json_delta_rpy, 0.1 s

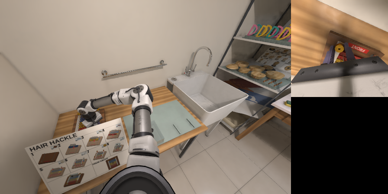R 697 263 827, 0 0 -100, -71 71 0, 31. Base. Camera 253 -15 1473, 74 -14 -66, -18 -98 0

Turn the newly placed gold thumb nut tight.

{"arm": {"rotation": {"roll": 0.0, "pitch": 0.0, "yaw": 0.2}, "grip": 0.00}}
